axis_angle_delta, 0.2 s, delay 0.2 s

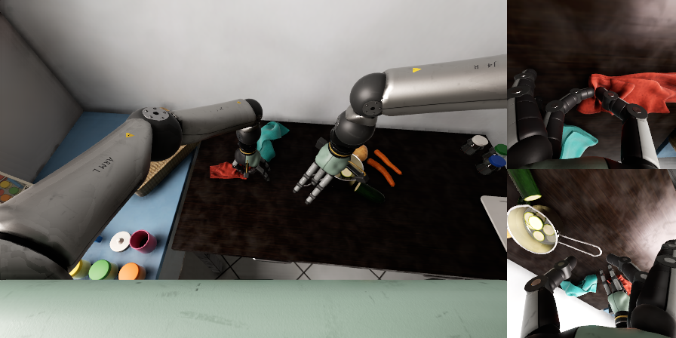R 471 -211 954, 10 0 -99, -69 72 -7, 45, tips 0 -32 145, 23 101 131, 0 31 146, -23 101 131. L 588 25 781, 1 5 -100, 11 99 5, 0, tips 0 14 143, 23 -85 142, 0 -3 142, -23 -85 142. Base. Head 0 57. Camera 125 -1 1525, 54 0 -84, 0 -100 0

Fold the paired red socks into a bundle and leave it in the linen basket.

right position: 0.0 0.0 0.0; gripper: 4.6; thumb: 0.0 0.0 0.0; index: 0.0 0.3 -0.3; middle: 0.0 0.0 0.0; ring: 0.0 0.3 -0.3
left position: -0.1 0.0 -0.1; rotation: -0.74 0.45 -0.50 0.5; thumb: 0.0 -1.7 -0.8; index: 0.0 0.7 0.3; middle: 0.0 2.1 -1.2; ring: 0.0 0.3 0.2
base: 0.0 0.0 0.0
